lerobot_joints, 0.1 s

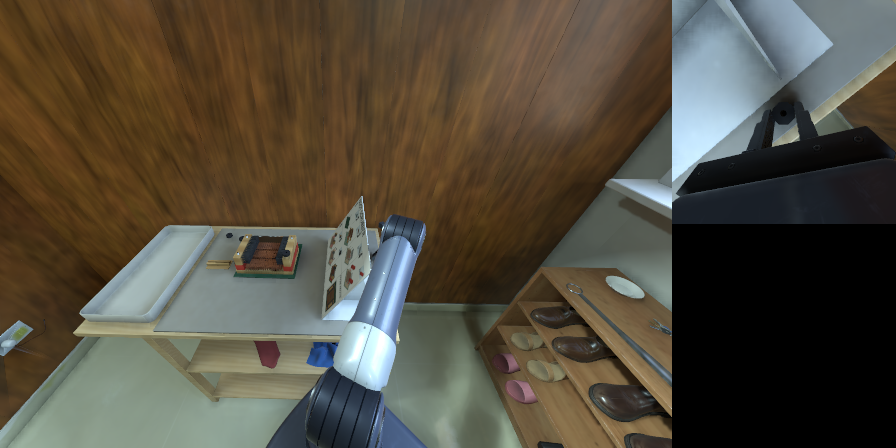R joints 72 75 43 33 66 76, 357 -565 828, 48 15 -87, 29 -96 0, 30. Torso joints 527. Base. Camera -1 88 1566, 54 -58 -61, -73 -68 0
{"j1.pos": 72.3, "j2.pos": 75.0, "j3.pos": 42.7, "j4.pos": 33.2, "j5.pos": 66.1, "j6.pos": 75.8, "grip.pos": 28, "t1.pos": 526.7, "forward.pos": 0.0, "left.pos": 0.0, "turn_left.pos": 0.0}

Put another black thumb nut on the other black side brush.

{"j1.pos": 72.4, "j2.pos": 73.8, "j3.pos": 43.5, "j4.pos": 32.7, "j5.pos": 66.7, "j6.pos": 74.9, "grip.pos": 0, "t1.pos": 526.9, "forward.pos": 0.1, "left.pos": 0.1, "turn_left.pos": 0.0}
